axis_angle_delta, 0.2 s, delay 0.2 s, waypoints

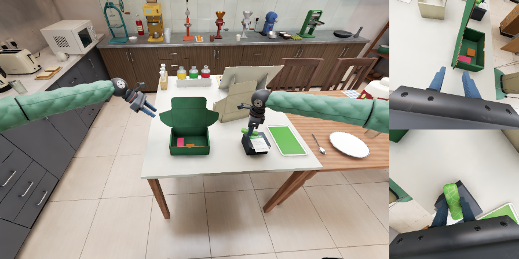R 732 -327 126, 0 0 -100, 92 -38 0, 29. L 827 195 195, -3 -68 -74, -100 0 4, 40. Base. Head -2 45. Camera 146 -3 744, 70 -3 -71, -4 -100 0

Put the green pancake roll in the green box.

right position: 0.4 8.1 0.8; rotation: 0.00 -0.01 -1.00 30.3; gripper: 2.7
left position: 0.0 0.0 0.0; rotation: 0.73 0.04 0.69 0.4
base: 0.0 0.0 0.0
head: -0.1 -0.1
